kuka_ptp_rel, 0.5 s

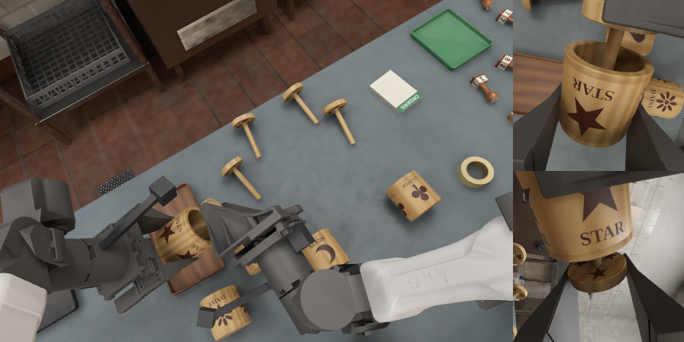R joints 77 21 129 -72 158 55, 303 117 179, 99 15 8, -13 40 91, 48. L joints 2 -12 116 71 67 98, 295 184 146, 5 -39 -92, -100 -8 -2, 64. Camera 131 58 643, 40 -3 -92, -39 -91 -13

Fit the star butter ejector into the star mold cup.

R: PTP_REL {A1 0.42, A2 0.10, A3 -0.04, A4 -0.18, A5 0.44, A6 -0.15}
R: GRIP(38.5)
L: PTP_REL {A1 0.00, A2 0.00, A3 0.00, A4 0.35, A5 0.02, A6 0.00}
L: GRIP(53.7)
